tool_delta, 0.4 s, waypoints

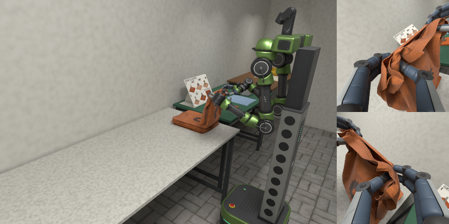R 466 546 1938, -100 3 -5, -6 -54 84, 0, tips 0 -6 142, 12 9 144, -12 8 145. L 351 546 1786, -26 3 97, 82 54 20, 3, tips 0 9 141, 12 -11 145, -12 -11 144. Base. Camera 1670, 1 36 93, 100 -3 0

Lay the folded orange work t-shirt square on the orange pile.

R379517600511465530500t500524484i500480489m500479488 L381482601489465470497t500477486i500521489m500520490 B500500500
